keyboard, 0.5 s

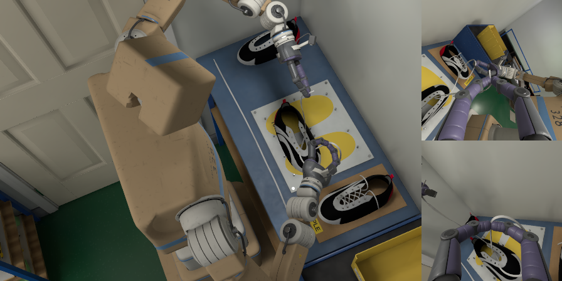R 174 1405 617, 40 18 90, 71 56 -43, 0, tips 0 -8 130, 0 5 131. L 110 1285 722, 33 36 -87, -35 -81 -47, 0, tips 0 5 147, 0 -7 148. Base. Camera 1660, -11 90 41, 99 12 0

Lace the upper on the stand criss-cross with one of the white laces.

-
